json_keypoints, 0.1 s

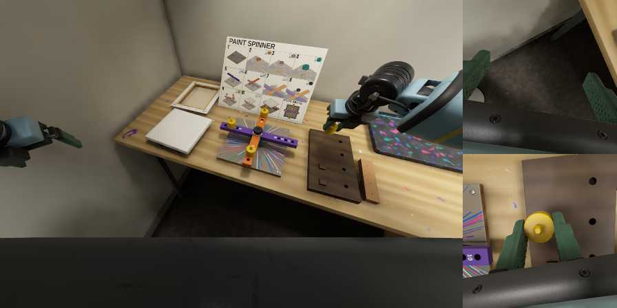R 566 -350 127, 35 -6 -93, -17 -99 0, 30. L 404 461 191, 38 22 -90, 51 -86 0, 110. Base. Head 0 53. Camera 163 0 505, 60 0 -80, 0 -100 0
{"right": {"points": [524.0, -343.1, 238.8, 570.2, -325.6, 126.6, 561.7, -375.0, 126.6]}, "left": {"points": [359.1, 434.6, 299.2, 437.2, 404.8, 191.3, 371.3, 516.8, 191.0]}, "base": [0.0, 0.0, 0.000], "head": [0.000, 0.924]}

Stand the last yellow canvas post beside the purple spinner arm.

{"right": {"points": [507.2, -285.1, 239.0, 550.2, -276.0, 126.9, 549.3, -296.2, 126.7]}, "left": {"points": [359.0, 434.4, 299.4, 437.1, 404.6, 191.6, 371.2, 516.7, 191.2]}, "base": [0.0, -0.1, 0.000]}
